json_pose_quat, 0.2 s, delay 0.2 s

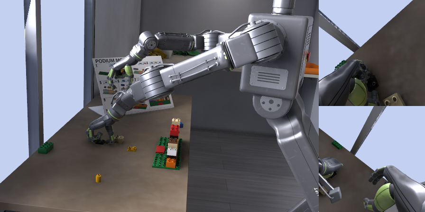R 632 -52 942, 0 0 -100, 93 36 0, 44, tips 15 17 124, 24 76 125, 7 76 125, -10 40 66, -22 39 60. L 627 100 736, 0 -1 -100, -97 -25 1, 26, tips 16 -18 106, 16 -75 108, 6 -43 74, -10 -41 66, -21 -39 60. Base. Camera -128 1256 1293, 39 -88 -27, -91 -42 6
{"right": {"position": [0.632, -0.052, 0.942], "rotation": [0.002, -0.567, -0.824, 0.000], "gripper": 0.044, "thumb": [0.015, 0.017, 0.124], "index": [0.024, 0.076, 0.125], "middle": [0.007, 0.076, 0.125], "ring": [-0.010, 0.040, 0.066], "little": [-0.022, 0.039, 0.060]}, "left": {"position": [0.627, 0.100, 0.736], "rotation": [0.005, 0.789, -0.614, 0.003], "gripper": 0.026, "thumb": [0.016, -0.018, 0.106], "index": [0.016, -0.075, 0.108], "middle": [0.006, -0.043, 0.074], "ring": [-0.010, -0.041, 0.066], "little": [-0.021, -0.039, 0.060]}, "base": [0.000, 0.000, 0.000]}

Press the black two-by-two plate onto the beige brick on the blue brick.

{"right": {"position": [0.633, -0.052, 0.941], "middle": [0.007, 0.077, 0.125], "little": [-0.021, 0.039, 0.059]}, "left": {"position": [0.627, 0.100, 0.735], "gripper": 0.018, "thumb": [0.016, -0.022, 0.106], "index": [0.018, -0.067, 0.107]}}
